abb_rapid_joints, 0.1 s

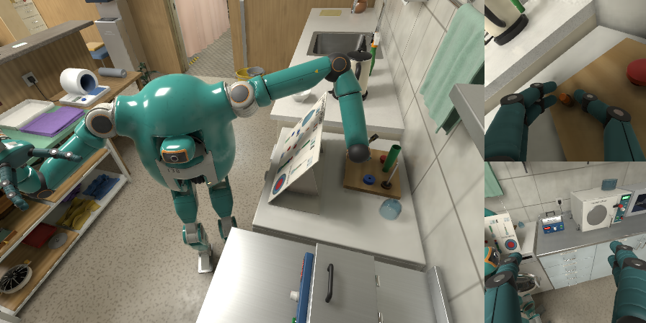R joints 28 55 47 131 -69 93 -87, 330 -278 372, 54 76 -37, 80 -60 -6, 126, tips 0 -75 146, 12 74 147, -12 74 147. L joints 66 110 -110 101 -109 85 32, 79 720 50, -65 51 -57, 76 47 -45, 25, tips 0 22 146, 12 -21 147, -12 -20 147. Torso joints 479. Base. Camera 791 148 777, -71 6 -70, 15 99 -7
T_ROB_R: MoveAbsJ [28.4,54.7,47.5,130.8,-68.7,93.1,-87.1], vmax, fine, tool0;
T_ROB_R: g_MoveTo 126.1;
T_ROB_R: Set_thumb [0.0,-74.9,145.6];
T_ROB_R: Set_index [11.5,73.6,146.7];
T_ROB_R: Set_middle [-11.5,73.6,146.7];
T_ROB_L: MoveAbsJ [66.3,110.5,-109.6,101.2,-109.1,84.7,32.1], vmax, fine, tool0;
T_ROB_L: g_MoveTo 24.8;
T_ROB_L: Set_thumb [0.0,21.6,145.9];
T_ROB_L: Set_index [11.5,-20.6,146.5];
T_ROB_L: Set_middle [-11.5,-20.2,146.8];
Set_torso [478.6];
Set_base [0.0,0.0,0.0];

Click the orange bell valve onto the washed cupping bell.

T_ROB_L: MoveAbsJ [66.3,111.0,-109.5,101.3,-108.9,83.9,31.4], vmax, fine, tool0;
T_ROB_L: g_MoveTo 24.7;
T_ROB_L: Set_thumb [0.0,21.7,145.8];
T_ROB_L: Set_index [11.5,-20.9,146.5];
T_ROB_L: Set_middle [-11.5,-20.3,146.7];
Set_base [0.0,-0.1,0.0];
